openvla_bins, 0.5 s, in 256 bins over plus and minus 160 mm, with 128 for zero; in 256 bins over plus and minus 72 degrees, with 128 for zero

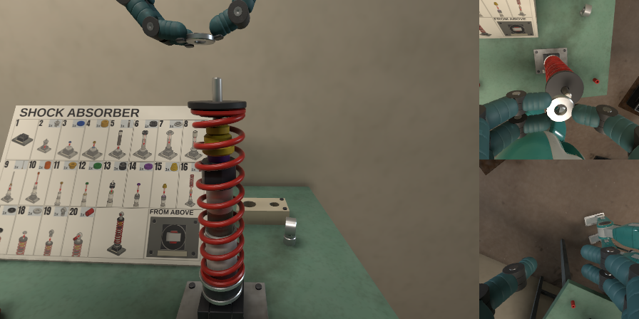R 363 31 -157, 0 96 28, -87 14 -47, 46, tips 0 -32 145, 12 31 146, -12 31 147. L -38 -112 210, 14 95 27, 98 -10 -15, 18, tips 0 20 130, 12 -15 131, -12 -15 131. Base. Head 46 17. Camera 291, 0 -96 -29

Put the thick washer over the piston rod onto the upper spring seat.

128 128 128 128 128 128 94 128 128 128 128 128 128 128 128 128 140 147 118 128 130 128 8 128 128 128 128 128 128 128 128 128 128 128 128 128 128
